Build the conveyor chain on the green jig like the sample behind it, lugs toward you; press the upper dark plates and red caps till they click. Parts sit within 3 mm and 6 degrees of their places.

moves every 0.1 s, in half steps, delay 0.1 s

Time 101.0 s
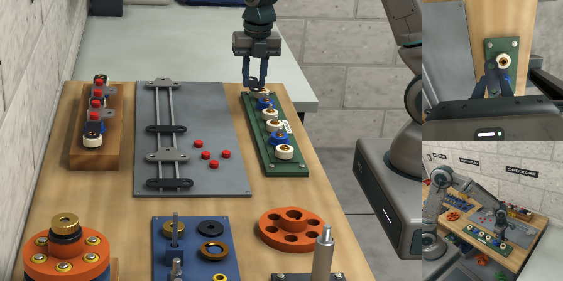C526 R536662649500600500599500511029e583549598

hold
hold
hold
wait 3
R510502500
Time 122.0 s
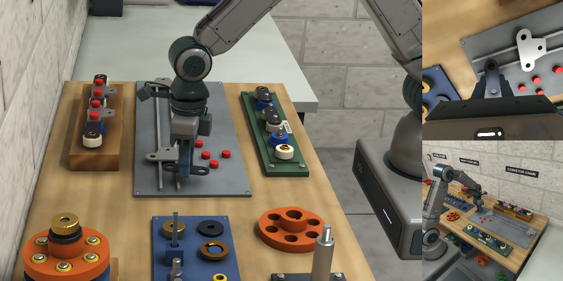C526 R501669553500600500520500598029e565556568

R578482560500566500500
R578482560500566500500
R578484560500568500500
R578486560500568500500
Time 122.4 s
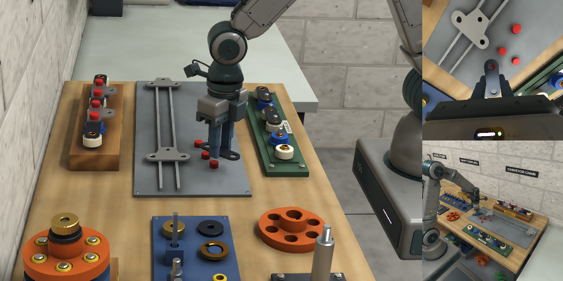C526 R517665566499600500565500576029e579547570

R577488558500566498500
R576488558500566498500
R573490557500564500500
R563492547502554500500
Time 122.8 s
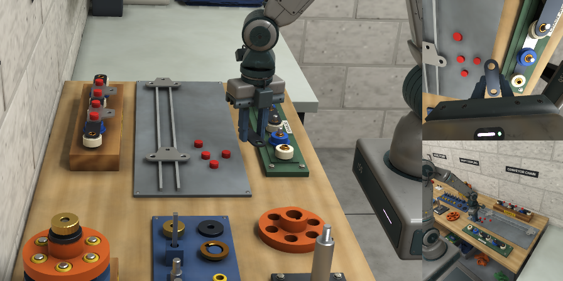C526 R534663579500600499594500534029e593541573

R550494535501540498500
R528498522500524498500
R513500511500512500500
hold
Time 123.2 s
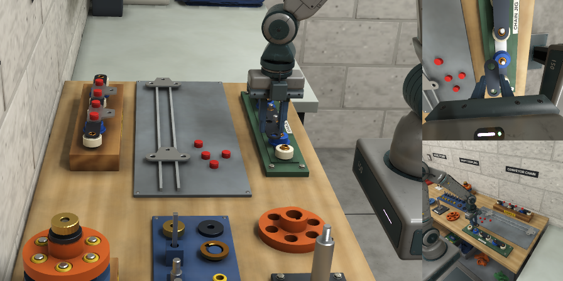C526 R543662586500600500600500509029e601539575

R500498500
hold
hold
R500500500
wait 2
R510502500
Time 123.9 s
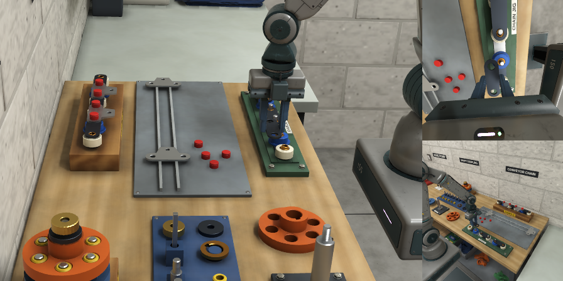C526 R543662586500600500600500508029e602539575

R521504501
R527504502
R525506502
R519506502
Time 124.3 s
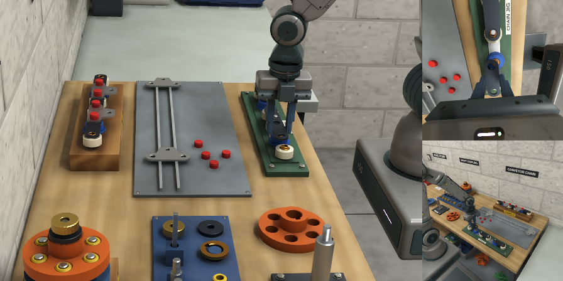C526 R547663587500600500600500508029e604538575

R509506502
R502512501
R500518500
R500518500
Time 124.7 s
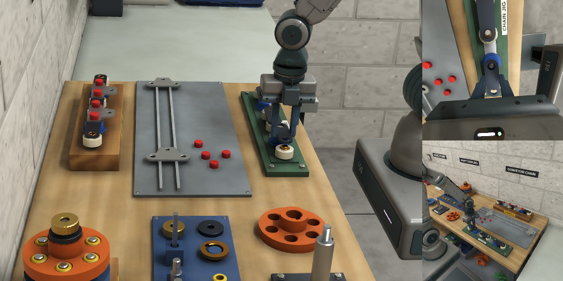C526 R549665587500600500600500508029e604538576

R502514500
R500512500
R500510500
R500506500
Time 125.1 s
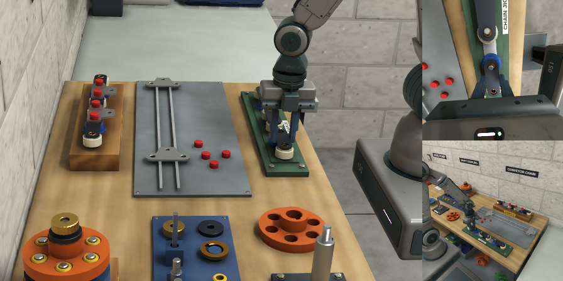C526 R549668587500600500600500508029e601539575

hold
hold
R500504500500500500510
R500504500500500500509
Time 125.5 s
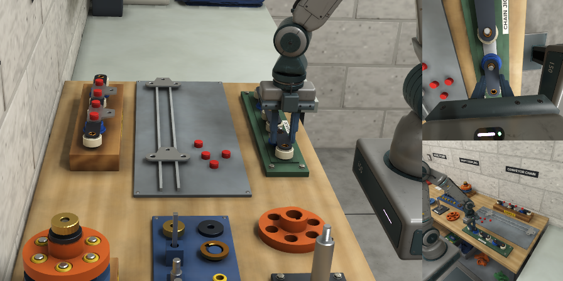C526 R549668587500600500600500508029e600539575

hold
hold
hold
hold
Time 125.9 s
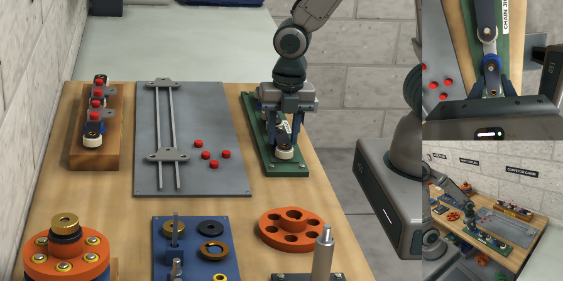C526 R549669587500600500600500508038e599539575

R500490500
R500482500
R500482500
R498486500
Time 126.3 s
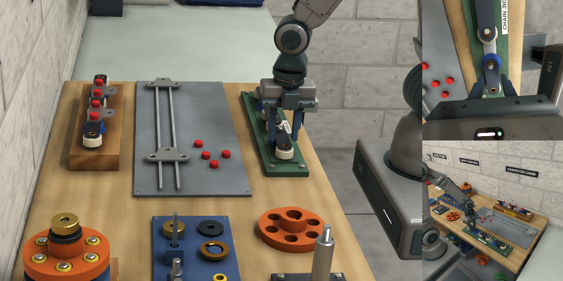C526 R549667587500600500600500508038e601539575

hold
R500498500
hold
R500500500500500500462
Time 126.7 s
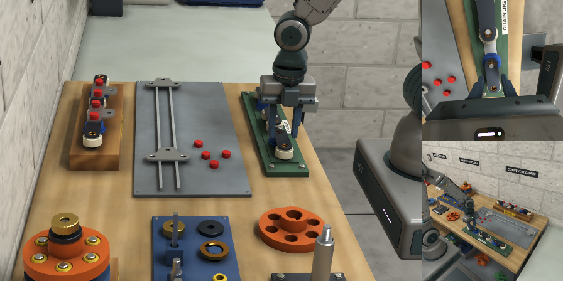C526 R549665587500600500600500508038e603539576

hold
hold
hold
R500504500
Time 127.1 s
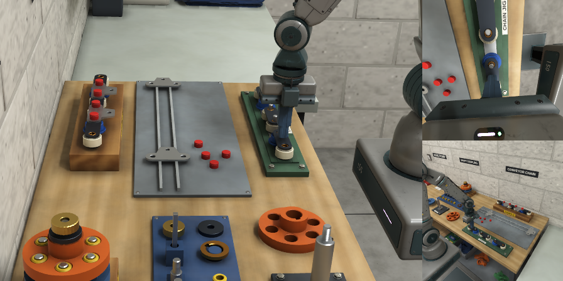C526 R549665587500600500600500508000e603539576

R502510500
R500510500
R500504500
hold
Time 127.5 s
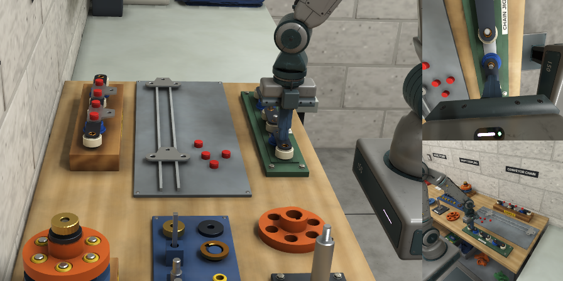C526 R549667587500600500600500508000e602539575

hold
R500510500
R500518500
R500524500
R500526500
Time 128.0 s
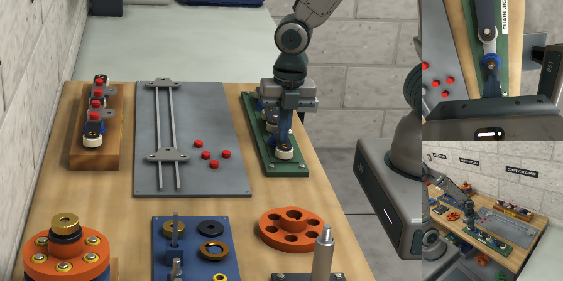C526 R549667587500600500600500508000e601539575

R500530500
hold
R500532500
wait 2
R500516500
R498502500500498500500
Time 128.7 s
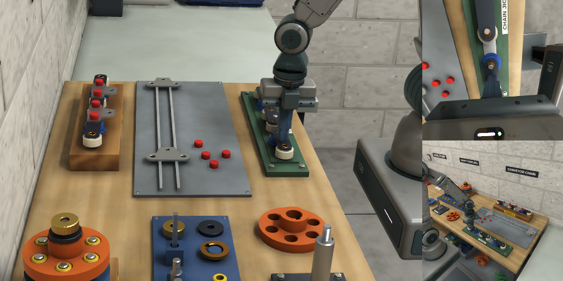C526 R549667587500600500600500508000e601539575

R489486498500494500500
R479472497500484500540
R453472493500464500540
R427480489500446500540
